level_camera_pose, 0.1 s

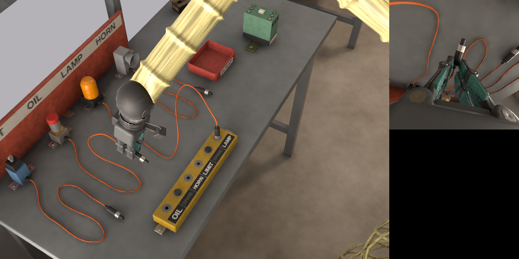R -212 1015 726, -22 97 13, -50 0 -87, 15. Camera 1953, -3 79 61, 100 4 0
R447754432478597513450500413015

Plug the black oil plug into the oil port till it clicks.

R450747427466592521450501414000
